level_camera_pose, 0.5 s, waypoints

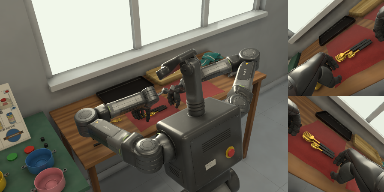R 113 885 1240, -3 100 -5, -56 3 83, 26, tips 15 27 124, 21 67 125, 4 68 125, -12 68 122, -28 70 109. L -50 886 1135, 7 100 0, 57 -3 -82, 25, tips 15 -27 124, 21 -67 125, 4 -67 125, -12 -68 121, -28 -70 109. Base. Camera 937, -3 55 83, 100 6 0
R528721560497600495444503583026t500500500i500500500m500500500r500500500l500500500 L488721534507600500557497418025t500500500i500500500m500500500r500500500l500500500 B500500500

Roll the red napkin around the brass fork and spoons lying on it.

R528727560497600495444503583026t500499500 L487727534505600500557497418025
